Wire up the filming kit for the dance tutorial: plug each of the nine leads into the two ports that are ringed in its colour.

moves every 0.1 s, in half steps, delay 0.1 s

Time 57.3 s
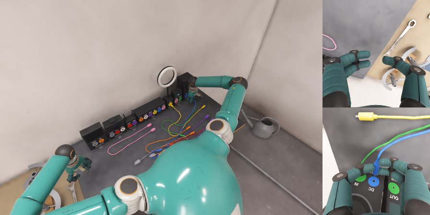C546 R547733496507596526434524429005t500489630i512512630m488510631e597652435 L380710344488599507447500415024t500521630i512480631m488480631e388640266

R478504527502508501500e469508519
R482506525500506500500
R489512519
R491512514
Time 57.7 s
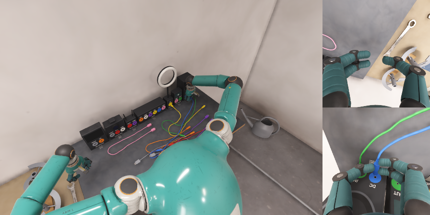C546 R543734501508596526430524433005t500489630i512512630m488510631e591653439 L380710344488599507447500415024t500521630i512480631m488480631e388641266

R493510510
R493504510
R493502510
R494502508
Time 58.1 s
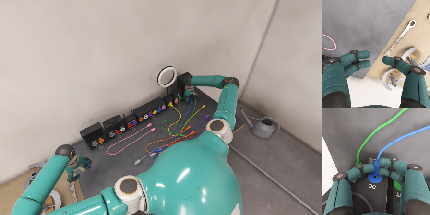C546 R541736503508596525430523433005t500489630i512512630m488510631e588655440 L380710344488599507447500415024t500521630i512480631m488480631e388641266

R496500509
R495498511
R492498512t500516489i500489494m500484491
R491498514t500517487i500487493m500483490
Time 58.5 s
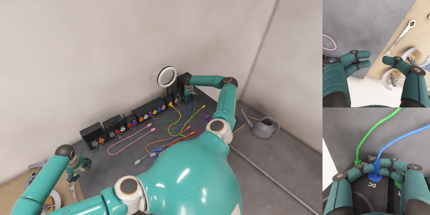C546 R540736505508596525430523433005t500489630i512512630m488510631e586656441 L380710344488599507447500415024t500521630i512480631m488480631e388641266

R492498512502500501500t500519486i500486492m500481489
hold
hold
hold
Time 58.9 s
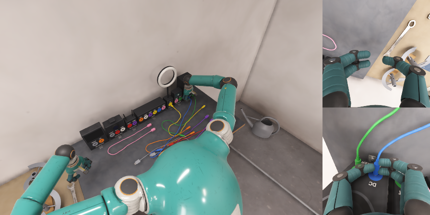C546 R540736505508596525430524433005t500489630i512512630m488510631e585656441 L380710344488599507447500415024t500521630i512480631m488480631e388641266

R490498515t500521483i500484490m500479487
R486498520502500501500
hold
Ri500483490
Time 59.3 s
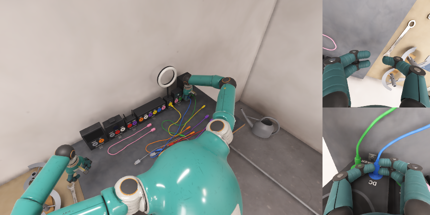C546 R539736506509596525430524433005t500489629i512512630m488510631e584657442 L380710344488599507447500415024t500521630i512480631m488480631e388641266

R496498509
R497498505
hold
R497498505
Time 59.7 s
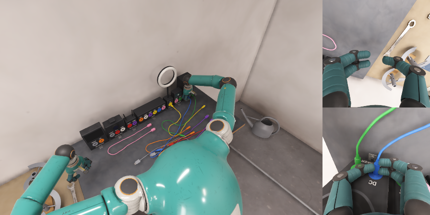C546 R539736506508596526430524433005t500489630i512512630m488510631e585657442 L380710344488599507448500415024t500521630i512480631m488480631e388641266

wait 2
R498498504t500519485i500485491m500481488
R499498502t500509492i500493496m500491494
Rt500496499i500503500m500503498
R499500502t500492501i500506501m500508499
Rt500491501i500507501m500509500
Rt500493500i500506501
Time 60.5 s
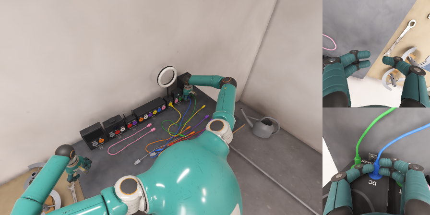C546 R539736506508596526430524433010t500486629i512514630m488513630e585656441 L380710344488599507448500415024t500521630i512480631m488480631e388641266

Rt500498500i500503501m500503501
R501496498i500501500
R501480489t500501500i500499500m500499500
R499462479t500499500i500501500m500501500
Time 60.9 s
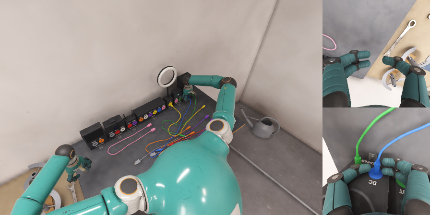C546 R539736506508596526430524433022t500480630i512519631m488519631e585656441 L380710344488599507448500415024t500521630i512480631m488480631e388641266

R489454466
R477454449497502501500
R462458431493504501500t500499500
R451464417492506503500e499480497
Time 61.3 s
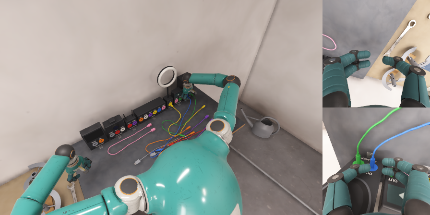C546 R537727499508596526429524433023t500480630i512520631m488520631e589652439 L380710344488599507448500415024t500521630i512480631m488480631e388641266

R440464407491506505500e494478499
R440464403489508504500e488480503
R438464398488508503500e482484505
R437462399487508505500e477486507
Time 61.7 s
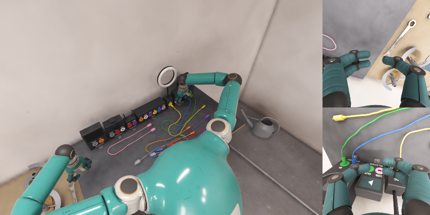C546 R525719479507598520426518435024t500479630i512520631m488520631e588647439 L380710344488599507448500415024t500521630i512480631m488480631e388641266

R436462401486510507500e473486510
R436462397486510507500e466486511
R438462398487508505500e464486512
R437460399488508506500e455482512
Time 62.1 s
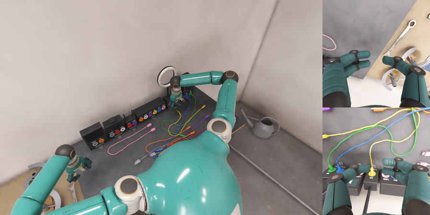C546 R512711456504599510421509439024t500479630i512520631m488520631e583644440 L380710344488599507448500415024t500521630i512480631m488480631e388641266

R437462399488508506500
R440464403489506504500
R447470415492504503500
R455474428495504502500
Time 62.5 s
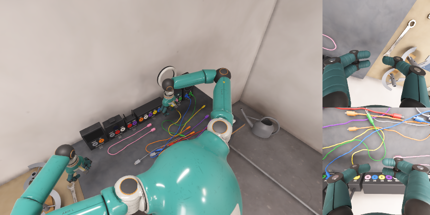C546 R499702434501600503418503443024t500479630i512520631m488520631e572641442 L380710344488599507448500415024t500521630i512480631m488480631e388641266

R469480448
R480488466
R490494484499500502500e489488499
R496498494
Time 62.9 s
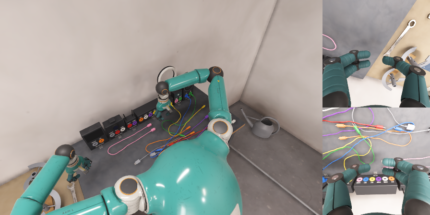C546 R491698422501600501417501445024t500479630i512520631m488520631e562638443 L380710344488599507447500415024t500521630i512480631m488480631e388641266

R498498499
hold
hold
hold
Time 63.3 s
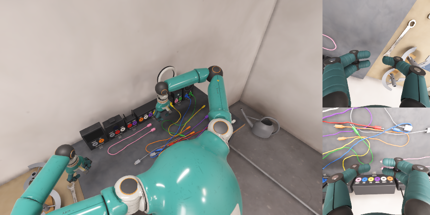C546 R491697421500600500417500445024t500479630i512520631m488520631e562637443 L380710344488599507447500415024t500521630i512480631m488480631e388641266

R505520494500510500500t500501499i500499499m500499499
R513542486500524500500t500505498i500496498m500496498
R518564480500544500500t500502499i500499499m500498499
R520578476500562500500t500504499i500497499m500496499
